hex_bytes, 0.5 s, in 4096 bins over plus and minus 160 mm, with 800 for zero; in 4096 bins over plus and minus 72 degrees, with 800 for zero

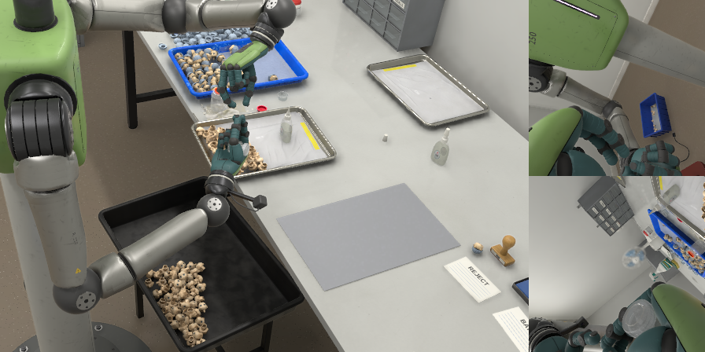R 19 919 1250, -1 -85 53, 31 50 81, 0, tips 16 36 122, 23 45 124, 6 46 122, -10 40 63, -21 39 57. L 16 883 1272, 11 87 -48, 92 9 37, 19, tips 15 -30 124, 24 -64 126, 6 -65 125, -10 -41 63, -22 -41 57. Camera 1233, 5 65 75, 100 -8 0

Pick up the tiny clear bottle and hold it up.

81D81681485878F802FFF7F076583D81283181F80482582B8067FF7CB8048127CE800800800800800800BB28008008008008008008008008008008018227FC80E819
